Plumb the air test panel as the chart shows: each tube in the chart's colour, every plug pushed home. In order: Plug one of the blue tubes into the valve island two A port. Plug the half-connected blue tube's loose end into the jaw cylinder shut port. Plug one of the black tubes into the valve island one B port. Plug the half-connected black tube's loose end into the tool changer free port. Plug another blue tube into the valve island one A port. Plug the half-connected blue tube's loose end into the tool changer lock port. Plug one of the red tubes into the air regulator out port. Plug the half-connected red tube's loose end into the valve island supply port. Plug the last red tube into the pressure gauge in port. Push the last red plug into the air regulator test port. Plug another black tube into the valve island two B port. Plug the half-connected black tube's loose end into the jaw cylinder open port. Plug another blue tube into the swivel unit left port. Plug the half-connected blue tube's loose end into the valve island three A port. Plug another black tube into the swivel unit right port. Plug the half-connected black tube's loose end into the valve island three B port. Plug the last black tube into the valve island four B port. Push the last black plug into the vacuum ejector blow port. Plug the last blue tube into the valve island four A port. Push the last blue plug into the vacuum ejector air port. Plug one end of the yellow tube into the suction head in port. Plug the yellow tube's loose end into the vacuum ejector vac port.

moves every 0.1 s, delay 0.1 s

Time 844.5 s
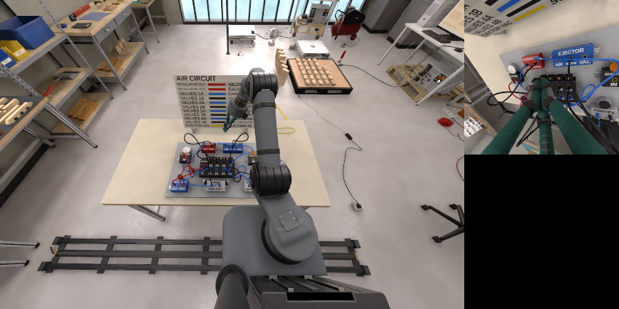C557 R490675409459590489579541545002e526578366 E500557

R500527498493502503500
R500535500496501501500
R500538501
R499538501
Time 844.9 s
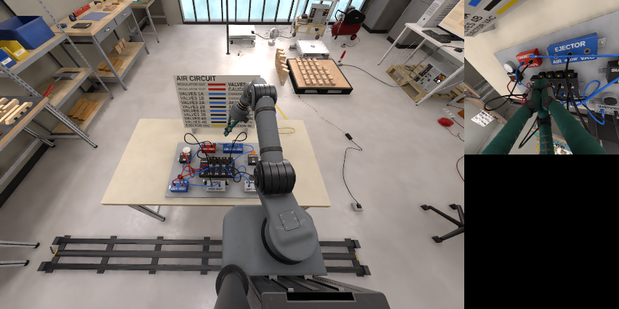C557 R491686408455587479579550536002e529593372 E500557

R500533500
R500525500
R500517501
R500511501
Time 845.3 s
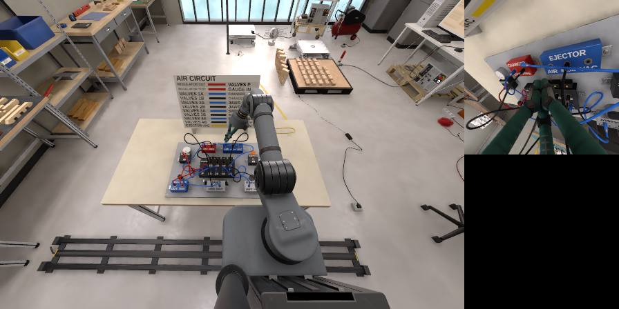C557 R491701408455587479579550536002e528605374 E500557

hold
hold
hold
hold
